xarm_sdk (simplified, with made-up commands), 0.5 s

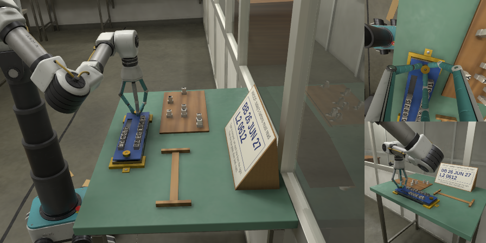R 422 -101 41, 0 0 -100, 88 -47 0, 19, tips 0 -15 199, 14 6 199, -15 9 199. Base. Camera 382 -1311 680, 16 85 -50, 98 -21 -5
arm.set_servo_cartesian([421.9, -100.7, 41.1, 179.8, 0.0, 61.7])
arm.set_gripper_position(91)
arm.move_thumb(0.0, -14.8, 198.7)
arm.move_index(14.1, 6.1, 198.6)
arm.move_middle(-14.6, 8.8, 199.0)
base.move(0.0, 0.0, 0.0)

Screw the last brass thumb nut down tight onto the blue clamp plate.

arm.set_servo_cartesian([422.0, -100.8, 41.1, 179.9, 0.0, 62.3])
arm.set_gripper_position(20)
arm.move_thumb(0.0, -0.1, 193.8)
arm.move_index(-9.9, 7.4, 190.8)
arm.move_middle(-0.3, -12.4, 190.0)
